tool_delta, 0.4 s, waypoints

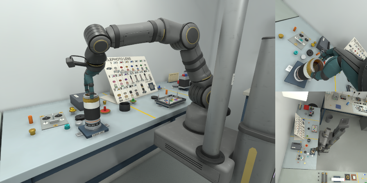R -173 162 531, 0 100 -1, -45 1 89, 45, tips 14 10 105, 20 67 105, 6 68 105. Base. Camera 314, 0 27 96, 100 -2 0

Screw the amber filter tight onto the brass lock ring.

R498498501499499525485t502527494i498485497m499483496 B500500500
